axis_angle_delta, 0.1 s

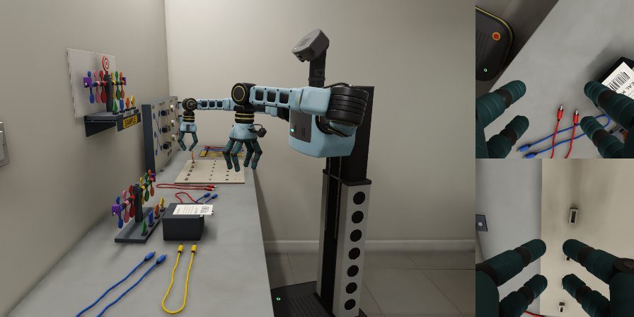R 521 -459 119, 9 8 -99, -98 19 -7, 14, tips 19 -15 131, 19 15 131, -19 15 131, -19 -15 131. L 423 237 201, 6 3 -100, 90 43 7, 50, tips 19 33 131, 19 -33 131, -19 -33 131, -19 33 131. Base. Camera 689 1203 470, -24 -94 -24, -97 25 0

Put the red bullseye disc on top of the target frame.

right position: 0.1 0.1 0.0; rotation: -0.93 0.37 0.08 0.2; gripper: 1.4; thumb: 0.0 0.0 0.0; index: 0.0 0.1 0.0; middle: 0.0 0.0 0.0; ring: 0.0 0.0 0.0
left position: 0.1 0.1 -0.1; rotation: -1.00 0.00 -0.04 0.1; gripper: 5.1; thumb: 0.0 0.0 0.0; index: 0.0 -0.1 0.0; middle: 0.0 0.0 0.0; ring: 0.0 0.1 0.0
base: -1.3 -3.9 -2.6
